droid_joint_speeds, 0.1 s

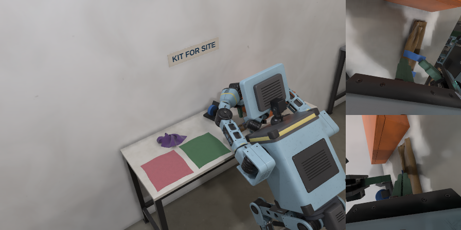R joints 160 -1 -105 122 -100 110 38, 451 -42 53, 72 -44 -54, -61 -1 -79, 1. L joints 145 -6 -93 53 -58 107 -29, 526 -51 68, -32 3 -95, -95 2 32, 0. Torso joints 218. Base. Camera -668 1016 1213, 75 -34 -56, -49 -86 -13

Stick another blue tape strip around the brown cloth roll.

[0.02, -0.02, -0.04, 0.00, 0.01, -0.05, 0.02, 1.00, -0.02, 0.00, -0.01, 0.01, -0.01, -0.01, 0.00, 1.00, 0.008, 0.000, 0.000, 0.00]
